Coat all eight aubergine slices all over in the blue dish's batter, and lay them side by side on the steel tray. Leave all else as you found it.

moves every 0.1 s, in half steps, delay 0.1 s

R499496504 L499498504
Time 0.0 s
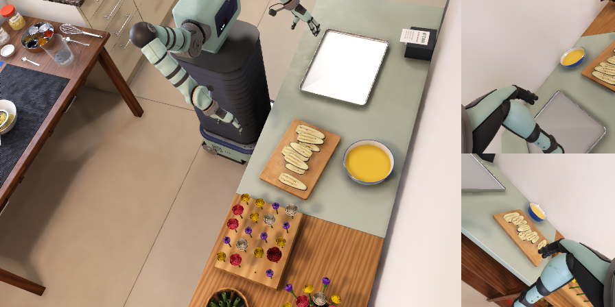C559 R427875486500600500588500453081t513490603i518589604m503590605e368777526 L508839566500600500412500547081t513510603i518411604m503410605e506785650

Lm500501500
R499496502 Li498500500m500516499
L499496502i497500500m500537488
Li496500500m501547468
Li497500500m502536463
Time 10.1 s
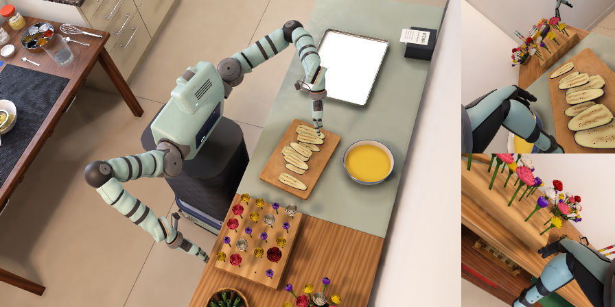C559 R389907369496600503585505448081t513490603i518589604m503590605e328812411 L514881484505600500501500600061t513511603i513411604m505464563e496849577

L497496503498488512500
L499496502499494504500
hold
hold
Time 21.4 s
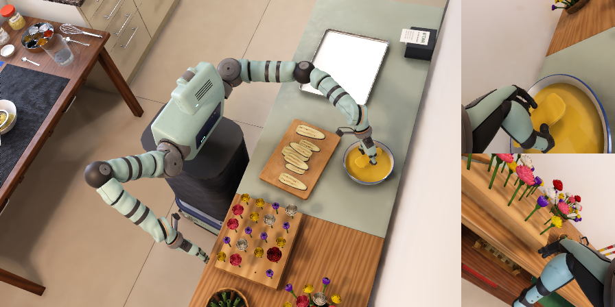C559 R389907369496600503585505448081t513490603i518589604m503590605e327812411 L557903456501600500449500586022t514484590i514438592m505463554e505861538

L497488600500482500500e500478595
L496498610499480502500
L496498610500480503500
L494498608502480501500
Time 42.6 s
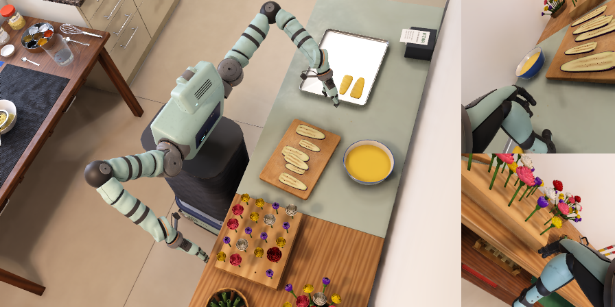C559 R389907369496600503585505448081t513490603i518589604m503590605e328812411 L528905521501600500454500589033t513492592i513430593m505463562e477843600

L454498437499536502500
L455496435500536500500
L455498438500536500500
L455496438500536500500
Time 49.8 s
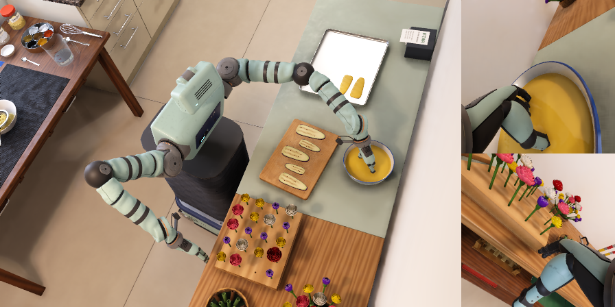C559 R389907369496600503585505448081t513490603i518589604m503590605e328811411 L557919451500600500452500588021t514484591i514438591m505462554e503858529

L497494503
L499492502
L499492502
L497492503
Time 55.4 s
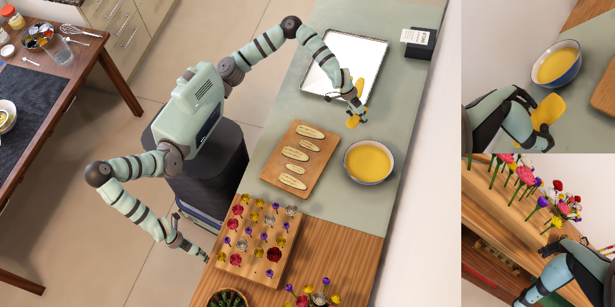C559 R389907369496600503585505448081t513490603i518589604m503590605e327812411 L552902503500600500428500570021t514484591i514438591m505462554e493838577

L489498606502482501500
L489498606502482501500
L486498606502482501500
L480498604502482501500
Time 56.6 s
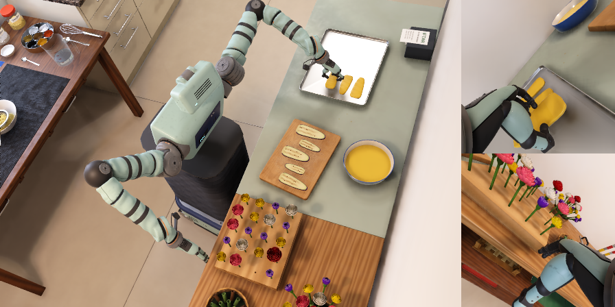C559 R389907369496600503585505448081t513490603i518589604m503590605e328811411 L536914558500600500409500542021t514484591i514438591m505462554e460847612

L499528502500498500500
L497510500
L497500500500500500500
hold
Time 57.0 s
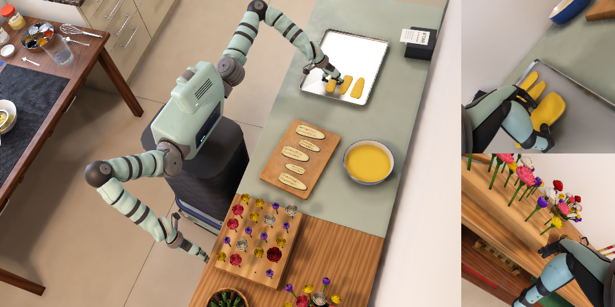C559 R389907369496600503585505448081t513490603i518589604m503590605e328811411 L536918558500600500409500541021t514484591i514438591m505462554e462847611

hold
hold
hold
Lt500498500i500502500
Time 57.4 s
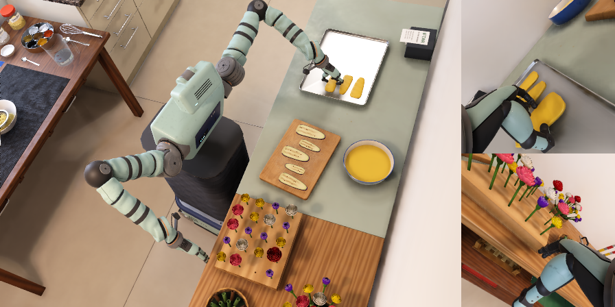C559 R389907369496600503585505448081t513490603i518589604m503590605e328811411 L536918558500600500409499542021t514484591i514438591m505462554e462847611

Lt500501500i500501500
Li500499500
Lt500502500i500498500
Lt500503500i500497500
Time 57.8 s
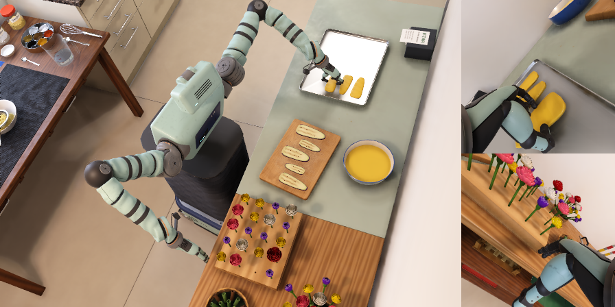C559 R389907369496600503585505448081t513490603i518589604m503590605e328811411 L536918558500600500409499542023t514485591i514438591m505462554e462847611

L497496500t500503500i500496500
Lt498503500i499495500m500501503
Lm500501505
Lt499501500m500501506
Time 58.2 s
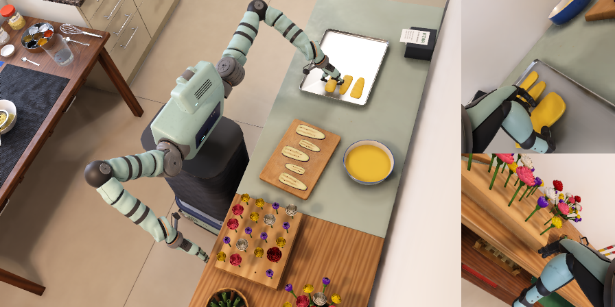C559 R389907369496600503585505448081t513490603i518589604m503590605e328811411 L536918558499600500409499542028t512489591i513433591m505463557e462847611

Lm500500505
L500482500t501502500i500499500
L500456500m500500502
L494440492500506500500i500499500
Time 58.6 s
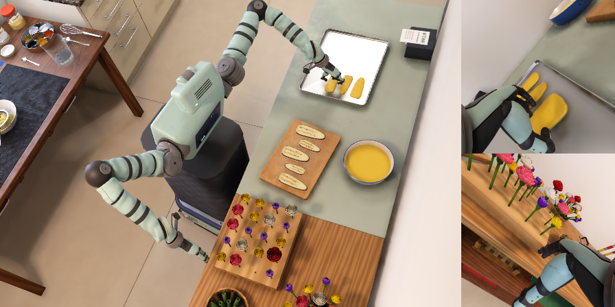C559 R389907369496600503585505448081t513490603i518589604m503590605e328811411 L536914558499600500409499542030t513490591i513431591m505463561e460847612

L485438474498516499500
L480452459498526499500t500498500i500502500
L476476448500534500500t500495500i501504500m500500498
L476494442500538500500t500499500i500501500m500500501
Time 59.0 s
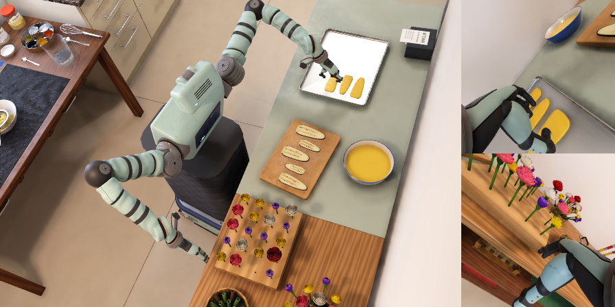C559 R389907369496600503585505448081t513490603i518589604m503590605e328811411 L532905549500600500418500558028t513489591i513433591m505464562e460847612

L476498442500538500500t500499500m500500501
L474498444499538502500t500501500
L473496443499538502500
L474496441500536500500
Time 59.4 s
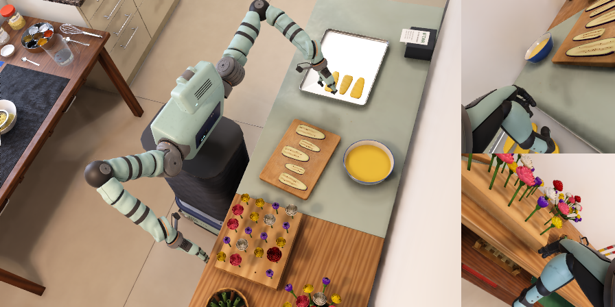C559 R389907369496600503585505448081t513490603i518589604m503590605e328811411 L527905537500600500438500579028t513489591i513433591m505464563e466845609

L474496441500536500500
L473498443499538502500
L473498443497538500500
L474496444498538499500
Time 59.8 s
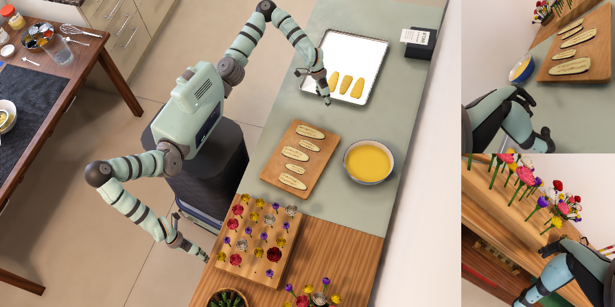C559 R389907369496600503585505448081t513490603i518589604m503590605e328811411 L521905523500600500463500593028t513489591i513433591m505464563e473842603

L474496444500538500500
L473498443500538500500e540482456
L473498443499538502500
L473496443499536502500
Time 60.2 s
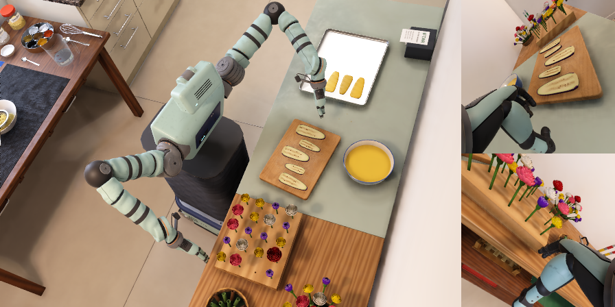C559 R389907369496600503585505448081t513490603i518589604m503590605e328811411 L516905511500600500492500600028t513489591i513432591m505464563e481839594

L473498443500536500500
L474498444500538500500
L476496442497538500500
L473496443497538500500
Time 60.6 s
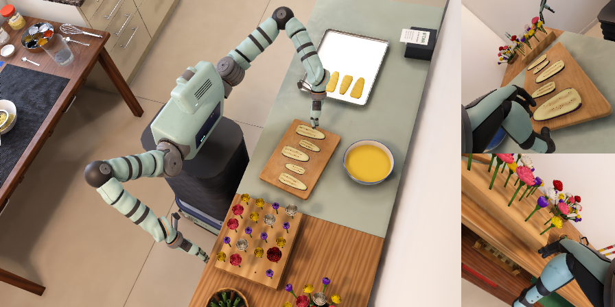C559 R389907369496600503585505448081t513490603i518589604m503590605e328811411 L510905498500600500520500598028t513489591i513432591m505464563e490838583

L473496443500538500500e533496436
L474498444500536500500e532498432
L474500444498536499500e530512437
L478510452498532499500e529526448
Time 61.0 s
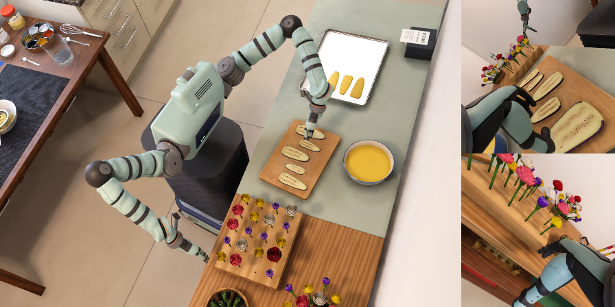C559 R389907369496600503585505448081t513490603i518589604m503590605e328812411 L505905484500600500547500588028t513489591i513432591m505464563e496838569

L485528469500522500500e526536464
L492528485499510502500e515534479
L495514496
L497500503498500499500
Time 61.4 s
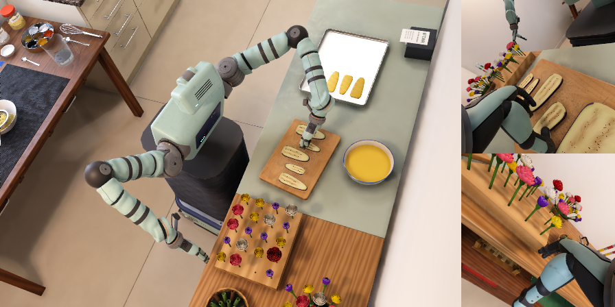C559 R389907369496600503585505448081t513490603i518589604m503590605e328812411 L503910480500600500556500583028t513489591i513432591m505464563e500844564

L497496503
L499496502500500500500
hold
hold
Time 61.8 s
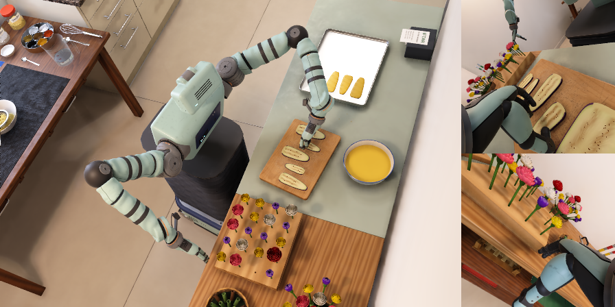C559 R389907369496600503585505448081t513490603i518589604m503590605e328812411 L503910480500600500557500582028t513489591i513432591m505464563e500844564

L500512503
L500524503
L500528503500502500500
L500526503
